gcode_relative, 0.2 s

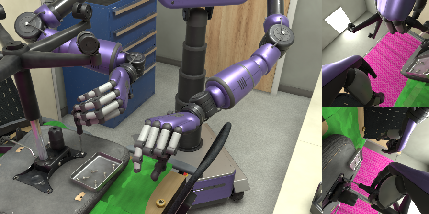R 538 -650 913, 20 -96 -21, 98 19 6, 26, tips 26 55 218, 37 106 219, 7 108 219, -21 102 213, -48 106 191. L 812 -475 846, 55 -51 -66, -27 64 -72, 45, tips 27 -33 218, 27 -132 220, 11 -76 130, -17 -70 116, -37 -68 104. Camera 1647 -705 1605, -81 26 -52, 29 96 2

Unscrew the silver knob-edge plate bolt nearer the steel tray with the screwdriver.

T1 G91 G1 X0.8 Y0.2 Z-0.8 A0.0 B0.0 C0.0 S10.8
T2 G91 G1 X-0.1 Y0.0 Z0.0
